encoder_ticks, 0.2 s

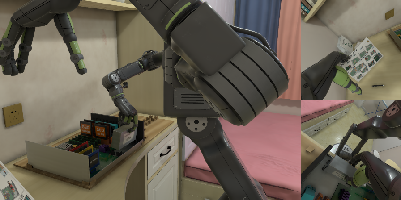R joints 68 62 -90 120 99 -81 -106, 287 -227 117, 18 1 -98, -92 35 -16, 35, tips 15 22 124, 24 71 126, 6 72 125, -10 42 56, -22 42 51. L joints 89 104 -40 120 104 -96 21, 284 429 473, 0 -2 -100, -100 0 0, 96, tips 15 12 123, 21 -106 124, 4 -106 125, -13 -107 122, -28 -104 102. Torso joints 456. Base. Camera 55 870 531, 11 -96 -25, -99 -11 -1
2822,2755,1022,3418,3176,1130,840,35,15,22,124,24,71,126,6,72,125,-10,42,56,-22,42,51,3062,3226,1588,3411,3231,954,2292,96,15,12,123,21,-106,124,4,-106,125,-13,-107,122,-28,-104,102,456,0,0,2048

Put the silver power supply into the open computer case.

2818,2757,1021,3417,3172,1136,835,20,17,46,117,22,57,123,5,60,121,-10,43,56,-22,42,51,3063,3227,1587,3411,3231,954,2291,96,15,12,123,21,-106,124,4,-106,125,-13,-107,122,-28,-104,102,457,0,0,2048
